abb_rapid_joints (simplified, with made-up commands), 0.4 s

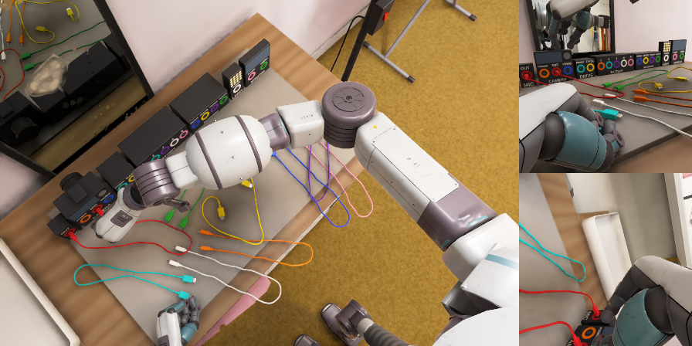R joints 97 18 -85 88 66 -38 -41, 783 221 147, 60 14 -78, -21 98 2, 8, tips 22 38 153, 23 79 155, 9 55 88. L joints 2 14 19 126 65 -65 -14, 484 238 -6, 14 -57 -81, -94 17 -28, 0, tips 48 -79 126, 30 -53 80, 7 -50 80. Torso joints 482. Base. Camera 374 84 1095, 22 -22 -95, -70 -71 0
T_ROB_R: MoveAbsJ [96.9,17.7,-85.1,88.4,66.2,-38.2,-40.9], v10, fine, tool0;
T_ROB_R: g_MoveTo 8.4;
T_ROB_R: Set_thumb [21.6,37.9,153.0];
T_ROB_R: Set_index [23.4,79.0,154.9];
T_ROB_R: Set_middle [8.7,54.6,88.4];
T_ROB_L: MoveAbsJ [1.8,13.9,18.7,125.6,64.6,-64.7,-13.8], v10, fine, tool0;
T_ROB_L: g_MoveTo 0.0;
T_ROB_L: Set_thumb [47.8,-78.5,126.5];
T_ROB_L: Set_index [29.6,-52.9,80.1];
T_ROB_L: Set_middle [7.4,-49.7,79.6];
Set_torso [482.4];
Set_base [0.0,0.0,0.0];

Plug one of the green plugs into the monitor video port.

T_ROB_R: MoveAbsJ [93.5,19.8,-74.4,83.2,99.1,-55.9,-83.1], v150, fine, tool0;
T_ROB_R: g_MoveTo 8.1;
T_ROB_R: Set_thumb [21.3,37.7,153.1];
T_ROB_R: Set_index [22.8,79.2,154.9];
T_ROB_R: Set_middle [8.7,54.5,92.3];
T_ROB_L: MoveAbsJ [1.9,13.7,18.7,124.1,66.1,-64.6,-14.7], v20, fine, tool0;
T_ROB_L: Set_thumb [46.5,-79.1,125.7];
T_ROB_L: Set_index [29.7,-52.7,79.8];
T_ROB_L: Set_middle [6.7,-48.7,80.7];
Set_torso [481.6];
